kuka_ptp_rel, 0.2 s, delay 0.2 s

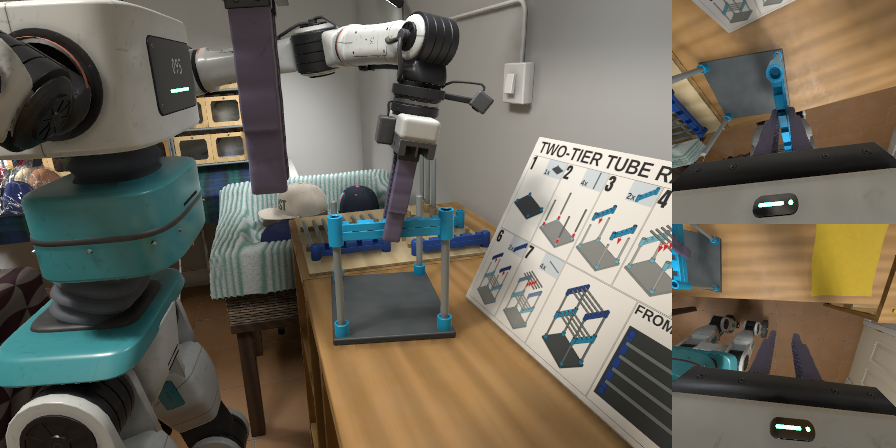R joints 143 80 -107 121 -63 115 -135, 300 -365 337, 0 0 -100, 1 -100 0, 30. L joints 96 -6 -95 62 -71 93 -115, 436 -77 179, -21 1 -98, -4 -100 0, 17. Torso joints 382. Base. Camera 333 -706 406, 4 95 -32, 100 -6 -6

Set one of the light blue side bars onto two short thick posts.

L: PTP_REL {A1 -0.29, A2 0.00, A3 -0.16, A4 0.05, A5 -0.19, A6 -0.26, A7 -0.01}
L: GRIP(0.0)
